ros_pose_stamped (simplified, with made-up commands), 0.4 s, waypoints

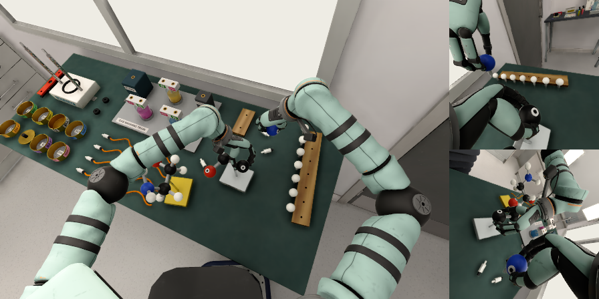R 539 -228 220, 24 -13 -96, 15 98 -10, 29, tips 13 18 104, 18 61 105, 3 59 105. L 459 -130 148, -50 3 -87, -39 89 25, 33, tips 12 -17 104, 18 -62 105, 3 -63 105. Base. Camera 148 -155 850, 46 10 -88, -2 -99 -13
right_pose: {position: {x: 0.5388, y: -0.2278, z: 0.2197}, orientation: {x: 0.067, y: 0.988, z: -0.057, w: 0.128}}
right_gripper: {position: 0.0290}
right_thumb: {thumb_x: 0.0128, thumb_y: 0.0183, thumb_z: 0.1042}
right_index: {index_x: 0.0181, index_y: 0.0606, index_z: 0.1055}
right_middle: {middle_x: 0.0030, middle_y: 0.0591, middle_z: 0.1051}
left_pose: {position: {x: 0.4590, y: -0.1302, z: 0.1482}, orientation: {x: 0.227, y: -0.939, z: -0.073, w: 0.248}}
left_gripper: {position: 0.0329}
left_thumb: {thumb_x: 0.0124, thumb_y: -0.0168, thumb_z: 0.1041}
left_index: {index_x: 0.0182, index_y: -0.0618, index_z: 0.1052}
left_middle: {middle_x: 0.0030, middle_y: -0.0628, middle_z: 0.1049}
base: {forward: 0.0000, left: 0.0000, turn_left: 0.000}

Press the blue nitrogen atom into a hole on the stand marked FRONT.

right_pose: {position: {x: 0.4887, y: -0.2210, z: 0.2321}, orientation: {x: -0.080, y: 0.979, z: -0.069, w: 0.174}}
right_gripper: {position: 0.0140}
right_thumb: {thumb_x: 0.0137, thumb_y: 0.0335, thumb_z: 0.1003}
right_index: {index_x: 0.0174, index_y: 0.0496, index_z: 0.1031}
right_middle: {middle_x: 0.0036, middle_y: 0.0541, middle_z: 0.1041}
left_pose: {position: {x: 0.4590, y: -0.1297, z: 0.1481}, orientation: {x: 0.227, y: -0.939, z: -0.073, w: 0.248}}
left_gripper: {position: 0.0183}
left_thumb: {thumb_x: 0.0135, thumb_y: -0.0309, thumb_z: 0.1013}
left_index: {index_x: 0.0170, index_y: -0.0514, index_z: 0.1031}
left_middle: {middle_x: 0.0033, middle_y: -0.0565, middle_z: 0.1032}
base: {forward: 0.0000, left: 0.0001, turn_left: 0.000}
